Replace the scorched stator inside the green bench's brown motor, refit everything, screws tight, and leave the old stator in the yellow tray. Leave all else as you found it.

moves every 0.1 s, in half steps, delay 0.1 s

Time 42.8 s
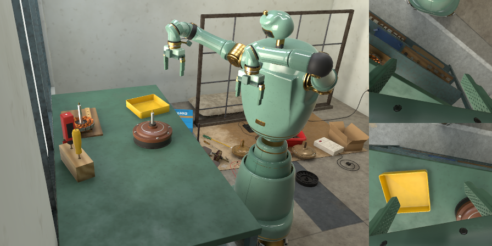C528 R495652674499600501568501427110e516613741 L578656605500600499568499427110e629595553

hold
R502492501 L502492501e507480508
R503478502e500490500 L503478502e515450520
R503460502499500502500e498480499 L505460504e522428527
R503450502e500470497 L503450502e521424529
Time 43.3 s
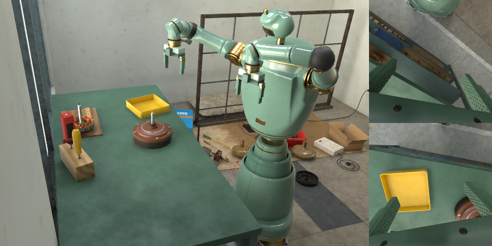C528 R495649674499600501568501427110e516612741 L578653605500600499568499427110e630590555

R502448501e501462496 L502448501e519428528
R500454500e501464496 L500452500e516438522
R498464499e501468496 L498464499e509448517
R500482497501500498500e500478497 L498482499e504462511
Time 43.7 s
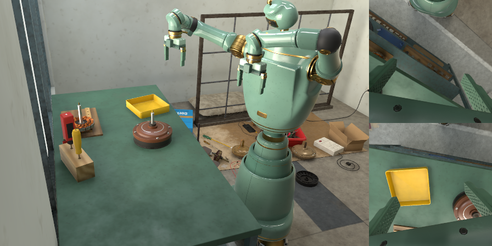C528 R495638674499600500568501427110e516605740 L578642606500600499568499427110e635575560

Re497494498 Le501484506
hold
hold
hold
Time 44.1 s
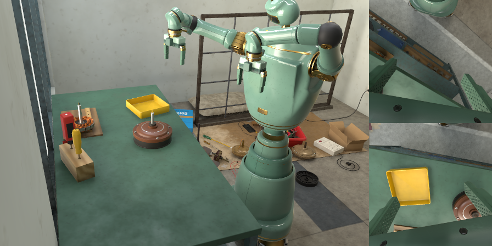C528 R494637674499600501568501427110e515602740 L578642605500600499568499427110e635571562

hold
B500500498
B501502494
B502504489
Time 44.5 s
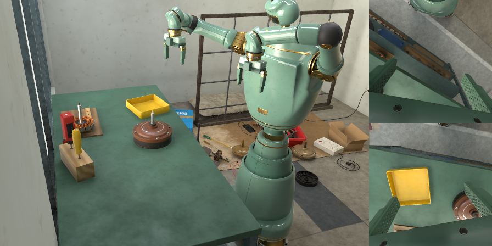C528 R495637674499600501568501426110e516602740 L578641606500600499568499426110e635570562

B502505482
B503507476
B504509471
B504510465
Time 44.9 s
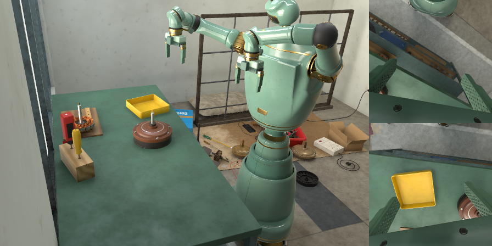C528 R496637680499600501563501423110e520602743 L575641607500600499563499422110e630570560

B505512459
B506514454
B507515449
B508516444
